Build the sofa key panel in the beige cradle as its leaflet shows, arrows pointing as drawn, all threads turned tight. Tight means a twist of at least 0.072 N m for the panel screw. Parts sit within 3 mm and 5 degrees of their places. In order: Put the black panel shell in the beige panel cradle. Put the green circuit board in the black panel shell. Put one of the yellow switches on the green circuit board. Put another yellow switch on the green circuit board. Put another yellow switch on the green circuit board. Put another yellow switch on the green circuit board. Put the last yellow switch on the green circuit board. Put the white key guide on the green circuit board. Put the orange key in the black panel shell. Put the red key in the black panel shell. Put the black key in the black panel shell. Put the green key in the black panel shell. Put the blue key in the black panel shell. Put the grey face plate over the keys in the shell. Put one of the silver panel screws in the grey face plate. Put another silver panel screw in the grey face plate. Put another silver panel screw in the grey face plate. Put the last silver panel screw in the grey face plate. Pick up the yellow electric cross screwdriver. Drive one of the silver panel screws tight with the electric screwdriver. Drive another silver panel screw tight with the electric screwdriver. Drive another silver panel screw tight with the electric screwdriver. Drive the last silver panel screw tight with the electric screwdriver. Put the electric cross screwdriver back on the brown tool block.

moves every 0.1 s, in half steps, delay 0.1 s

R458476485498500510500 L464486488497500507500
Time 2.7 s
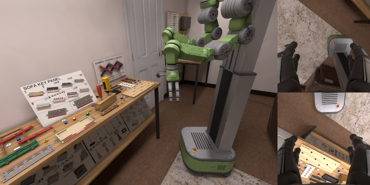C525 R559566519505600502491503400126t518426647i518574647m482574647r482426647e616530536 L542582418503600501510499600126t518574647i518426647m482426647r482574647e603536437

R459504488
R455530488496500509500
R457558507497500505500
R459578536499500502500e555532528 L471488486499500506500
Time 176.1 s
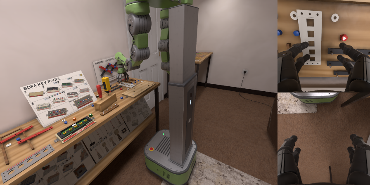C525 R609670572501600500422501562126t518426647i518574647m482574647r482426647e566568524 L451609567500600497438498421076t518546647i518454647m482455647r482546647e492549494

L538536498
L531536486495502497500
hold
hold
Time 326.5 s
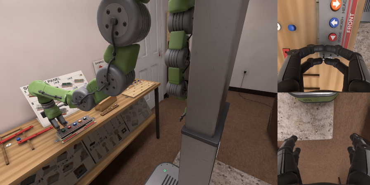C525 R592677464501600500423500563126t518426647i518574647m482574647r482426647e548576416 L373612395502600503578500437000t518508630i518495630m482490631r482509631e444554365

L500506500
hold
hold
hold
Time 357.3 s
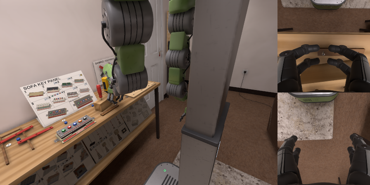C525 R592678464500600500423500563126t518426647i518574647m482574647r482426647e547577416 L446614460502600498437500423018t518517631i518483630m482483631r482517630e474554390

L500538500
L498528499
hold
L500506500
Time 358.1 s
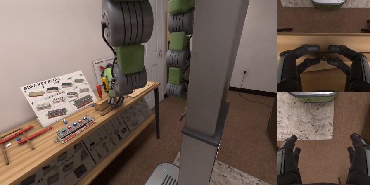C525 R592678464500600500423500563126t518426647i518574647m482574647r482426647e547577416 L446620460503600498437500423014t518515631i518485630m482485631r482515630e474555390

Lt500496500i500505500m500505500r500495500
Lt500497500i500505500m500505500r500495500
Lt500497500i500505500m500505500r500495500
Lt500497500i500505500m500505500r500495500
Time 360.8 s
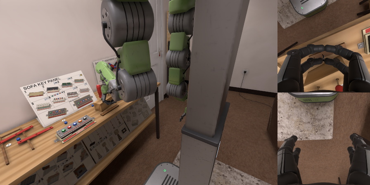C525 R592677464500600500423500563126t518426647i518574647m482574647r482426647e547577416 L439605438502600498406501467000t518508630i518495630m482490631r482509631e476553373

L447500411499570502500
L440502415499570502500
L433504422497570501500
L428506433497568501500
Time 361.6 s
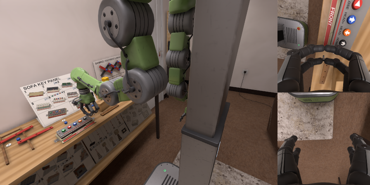C525 R592677464500600500423500563126t518426647i518574647m482574647r482426647e547577416 L411606414499600497417500556000t518508630i518495630m482490631r482509631e470549365

L462510506499520502500
L472506507
L485506504
L492504503502500501500
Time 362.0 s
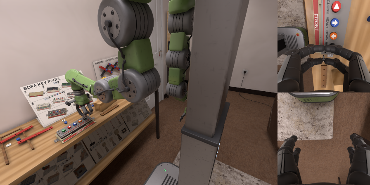C525 R592677464501600500423500563126t518426647i518574647m482574647r482426647e547577416 L404607415498600497422501563000t518508630i518495630m482490631r482509631e465548368

hold
hold
hold
L501512498
L501524498
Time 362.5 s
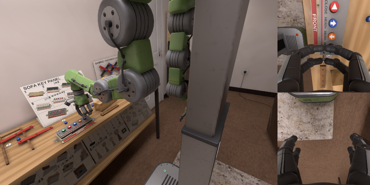C525 R592677464500600500423500563126t518426647i518574647m482574647r482426647e547577416 L404608415498600498422500563000t518508630i518495630m482490631r482509631e465549368

L501522498
L500514500499500502500
L500510500
L501510498
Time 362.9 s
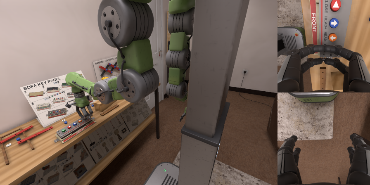C525 R592677464501600500423500563126t518426647i518574647m482574647r482426647e547577416 L404612415498600497422500563000t518508630i518495630m482490631r482509631e465550368

L501510498
L501508498
hold
hold
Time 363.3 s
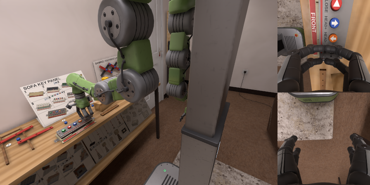C525 R592677464501600500423500563126t518426647i518574647m482574647r482426647e547577416 L404613415498600497422500563000t518508630i518495630m482490631r482509631e465550368

L500504500
L500506500
L500508500
L501506498
L501504498
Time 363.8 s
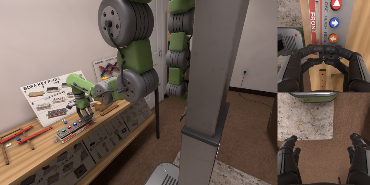C525 R592677464501600500423500563126t518426647i518574647m482574647r482426647e547577416 L404614415498600497422500563000t518508630i518495630m482490631r482509631e465551368

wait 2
Li500500499m500504498r500496498
Lt500503500i500496500m500500499r500500499
Lt500506500i500492500m500496499r500505499
Lt500507501i500491501m500494499r500506499
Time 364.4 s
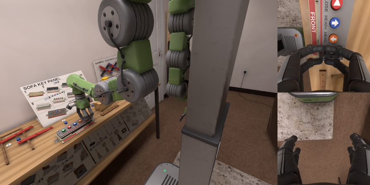C525 R592677464501600500423500563126t518426647i518574647m482574647r482426647e547577416 L404614415498600497422500563000t518509630i518493630m482490631r482510631e465551368

Lr500506500
hold
Lt500501500
hold
L501494498
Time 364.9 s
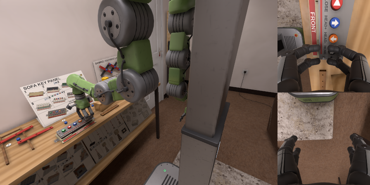C525 R592677464501600500423500563126t518426647i518574647m482574647r482426647e547577416 L404614415498600497422500563014t518515631i518485631m482484630r482516630e465551368

L501480498
L500478500
hold
L501500498
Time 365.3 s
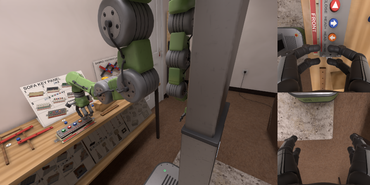C525 R592677464500600500423500563126t518426647i518574647m482574647r482426647e547577416 L404610415497600497422500563014t518515631i518485631m482484630r482516630e465549368

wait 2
Lt500502502i500497502m500498502r500502502
Lt500514511i500485511m500486511r500514511
Lt500531517i500464518m500465518r500535518
Lt500550514i500452514m500452515r500548515
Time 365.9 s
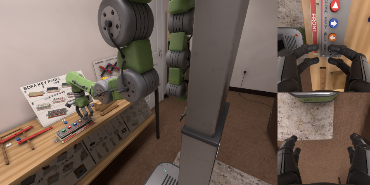C525 R592677464501600500423500563126t518426647i518574647m482574647r482426647e547577416 L404610415498600497422500563041t519528641i518471642m482472641r482528641e465549368

Li500456506m500456506r500544506
Lt500525500i500472499m500472499r500528499
Lt500513498m500487498
Lr500505498
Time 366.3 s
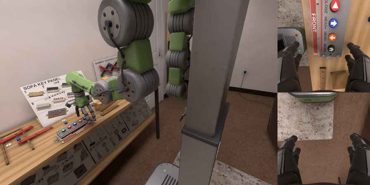C525 R592677464501600500423500563126t518426647i518574647m482574647r482426647e547577416 L404610415498600497422500563126t519570648i518427647m482428647r482572647e465549368

Lm500498499r500502499
Li500499499
L501490507t500491500i500505500m500505500r500495500
L502472523503496499500t500488500i500511500m500511500r500489500
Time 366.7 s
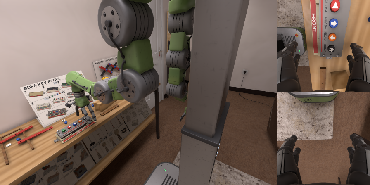C525 R592677464501600500423500563126t518426647i518574647m482574647r482426647e547577416 L404610416498600497422500563126t519573647i518427647m482427647r482573647e465549368

L505450542503494499500t500489500i500511500m500512500r500488500
L505432555501492498500t500492499i500510499m500510499r500489499
L505420564501490498500t500494499i500510499m500510499r500489499
L504412572503490499500t500495500i500510500m500511500r500489500
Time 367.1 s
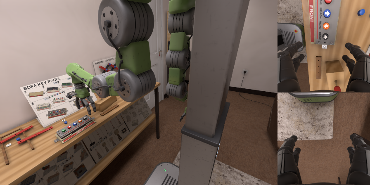C525 R592677464501600500423500563126t518426647i518574647m482574647r482426647e547577416 L405596427499600498419500558102t519559647i518441647m482442647r482558646e461542375

L501408573503490499500t500495500i500512500m500512500r500487500
L500408575501490498500t500494500i500512500m500513500r500487500
L502408576501490498500t500492500i500511500m500512500r500488500
L503410579503490499500t500492500i500505500m500505500r500495500
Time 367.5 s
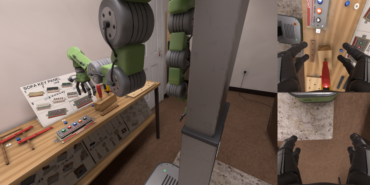C525 R592677464501600500423500563126t518426647i518574647m482574647r482426647e547577416 L405576444500600499415500552081t519552647i518455647m482456646r482543646e455529387

L508416581503490499500t500491500i500505500m500505500r500496500
L516420585t500491500i500504500
L526432585t500502500i500502500m500502500
L539448587502498501500t500499500i500508500m500507500r500493500
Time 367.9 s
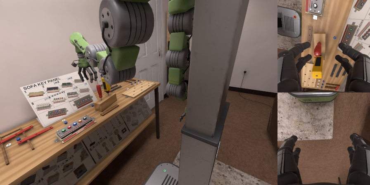C525 R592678464501600500423500563126t518426647i518574647m482574647r482426647e547577416 L407560460500600499412501548067t519543647i518459647m482460646r482540646e452518398

L551472579t500498500i500501500m500501500r500499500
L561496564i500501500
L560516546t500495500
L554524532
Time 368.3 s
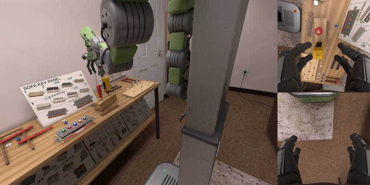C525 R592678464500600500423500563126t518426647i518574647m482574647r482426647e547577416 L420556477500600499412500547063t519541647i518462647m482462646r482538646e456511410

L543524522
L533520515
L520514509
L510508502
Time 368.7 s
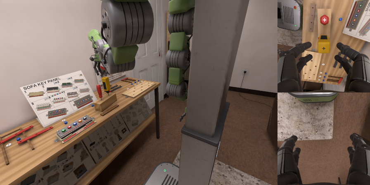C525 R592678464500600500423500563126t518426647i518574647m482574647r482426647e547577416 L427560481500600500412500547062t519539647i518462647m482462646r482538646e460514412

hold
hold
hold
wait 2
L500500496
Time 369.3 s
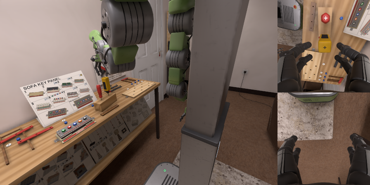C525 R592678464500600500423500563126t518426647i518574647m482574647r482426647e547577416 L428560481500600500412500547062t519539647i518462647m482462646r482538646e460515412

hold
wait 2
L496530498
L495560502500498500500e496514503
L496580500e498524499
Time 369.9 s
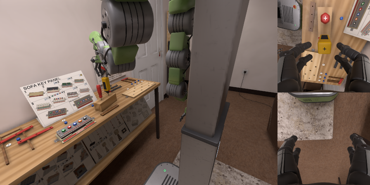C525 R592678464500600500423500563126t518426647i518574647m482574647r482426647e547577416 L427565481500600500412500547062t519539647i518462647m482461646r482538646e460516412

L498584499
L499578497
L501564498
L501548498
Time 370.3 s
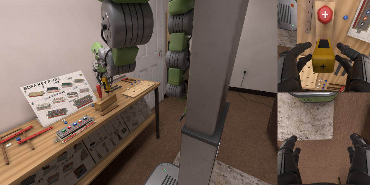C525 R592678464500600500423500563126t518426647i518574647m482574647r482426647e547578415 L427582481500600500411500546062t519539647i518462647m482461646r482538646e460525412

L501536498
L499518497
hold
hold
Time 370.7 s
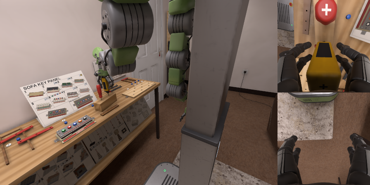C525 R592678464500600500423500563126t518426647i518574647m482574647r482426647e547578415 L427587481500600500411500547062t519539647i518462647m482461646r482538646e460527412

Lt500497500i500503500m500503500r500497500
Lt500495500i500505500m500505500r500495500
Lt500495500
L501502498t500495500i500505500m500505500r500495500
Lt500495500i500505500m500505500r500495500
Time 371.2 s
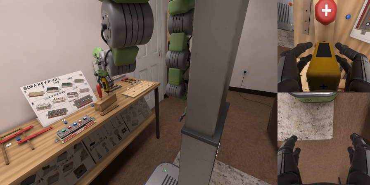C525 R592678464500600500423500563126t518426647i518574647m482574647r482426647e547578415 L427587481500600500411500547053t519535647i518466647m482465647r482534646e460527412

Lt500495500i500505500m500505500r500495500
Lt500495500i500505500m500505500r500495500
Lt500495500i500505500m500505500r500495500
Lt500494500i500506500m500505500r500495500
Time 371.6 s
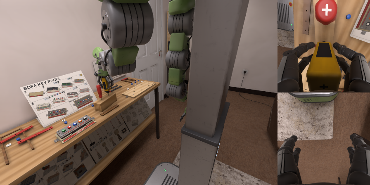C525 R592678464500600500423500563126t518426647i518574647m482574647r482426647e547578415 L427587481500600500411500547042t519529647i518471647m482471647r482529646e460527412

Lt500499500i500506500m500505500r500501500
Lt500495498i500507498m500507498r500493498
Lt500484495i500522492m500522493r500478493
Lt500473489i500534484m500533485r500464484
Lt500471488i500537482m500537482r500461482
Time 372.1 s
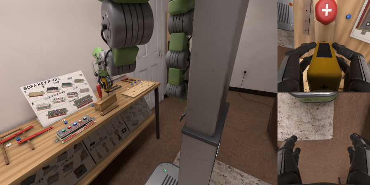C525 R592678464500600500423500563126t518426647i518574647m482574647r482426647e547578415 L427587481500600500411500547035t519526646i518475646m482474646r482527646e460528412

hold
Lt499476490i500533485m500534485r500466485
Lt499482494i500526490m500527490r500473490
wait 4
L500498500
hold
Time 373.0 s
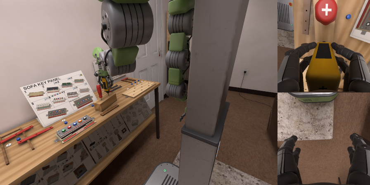C525 R592678464500600500423500563126t518426647i518574647m482574647r482426647e547578415 L427587481500600500411500547034t519525646i518475646m482474646r482526646e460527412

hold
L501498498
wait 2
L501490498
L501482498
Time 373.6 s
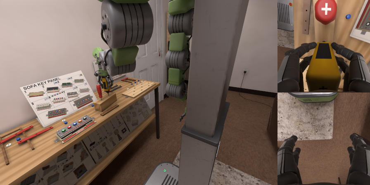C525 R592678464500600500423500563126t518426647i518574647m482574647r482426647e547578415 L427587482500600500411500547034t519525646i518475646m482474646r482526646e460527412

L501466498
L499452497t500480493i500528489m500529488r500471489
L499436497t500478492i500532487m500533486r500467487
L502430496t500475490i500535484m500536483r500464484
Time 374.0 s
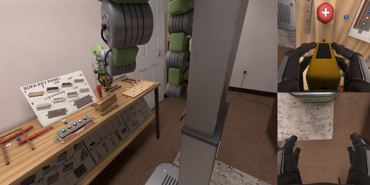C525 R592678464500600500423500563126t518426647i518574647m482574647r482426647e547578415 L427579482500600500412500547034t519525646i518475646m482474646r482526646e460523412

L501436498t499474489i500537483m500537482r500462483
L497450496500502500500
L482454492500508500500
L462450487501518498500
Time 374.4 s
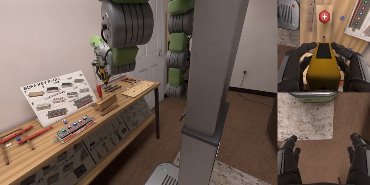C525 R592678464500600500423500563126t518426647i518574647m482574647r482426647e547578415 L426567481500600500412500548033t519524646i518475646m482475646r482526646e459516412

L436444477501532498500
L414440467500542500500e452430495
L401442456502546501500e446438488
L396452443502548501500e440448481
